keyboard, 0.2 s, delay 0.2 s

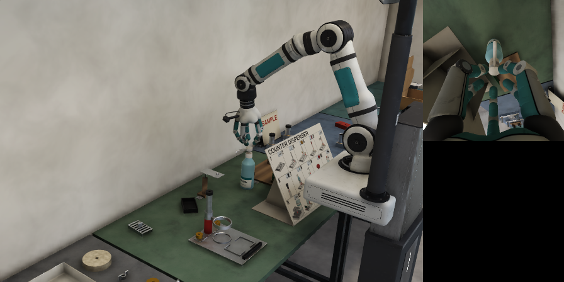R 179 723 1844, 12 99 5, 49 -11 86, 40, tips 0 -28 146, 26 -8 147, 16 22 146, -16 22 146, -27 -8 146. Base. Camera 943, 1 37 93, 100 -3 0

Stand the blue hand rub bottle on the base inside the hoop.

> f16 w2 x1
